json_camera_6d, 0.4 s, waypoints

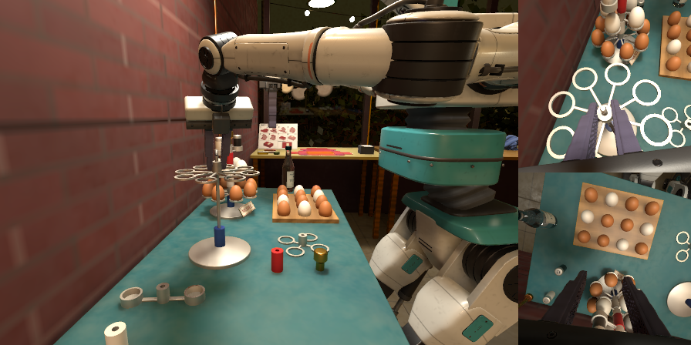R 47 -173 963, 1 98 21, 0 21 -98, 56. L -101 -22 638, -15 69 71, 96 -6 26, 21. Base. Camera 339, -1 -98 -21
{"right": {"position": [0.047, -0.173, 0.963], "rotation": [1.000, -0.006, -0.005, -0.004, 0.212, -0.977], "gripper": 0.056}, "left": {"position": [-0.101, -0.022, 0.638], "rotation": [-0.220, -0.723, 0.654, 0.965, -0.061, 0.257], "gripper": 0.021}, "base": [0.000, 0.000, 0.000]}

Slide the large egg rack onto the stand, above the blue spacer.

{"right": {"position": [0.047, -0.173, 0.963], "rotation": [1.000, -0.006, -0.005, -0.004, 0.212, -0.977], "gripper": 0.056}, "left": {"position": [-0.100, 0.062, 0.655], "rotation": [-0.220, -0.723, 0.654, 0.965, -0.061, 0.256], "gripper": 0.000}, "base": [0.000, 0.000, 0.000]}
